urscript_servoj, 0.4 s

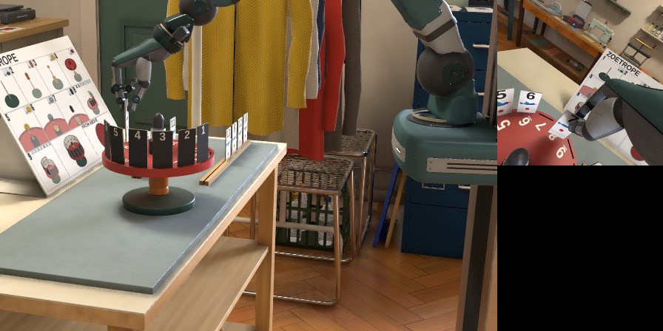R joints -10 27 97 14 19, 686 135 193, 9 22 -97, 99 -10 7, 0, tips 15 39 124, 17 53 126, 7 44 69. Torso joints 600. Camera 363 1689 541, 5 -96 -28, -100 -6 2
servoj([-0.1723, 0.4651, 1.6948, 0.2372, 0.3375])
rq_move(255)
set_thumb([0.015, 0.039, 0.124])
set_index([0.017, 0.053, 0.126])
set_middle([0.007, 0.044, 0.069])
set_torso([0.600])

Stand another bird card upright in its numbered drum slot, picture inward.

servoj([-0.2118, 0.5630, 1.5573, 0.2515, 0.3706])
set_thumb([0.015, 0.043, 0.123])
set_index([0.017, 0.049, 0.124])
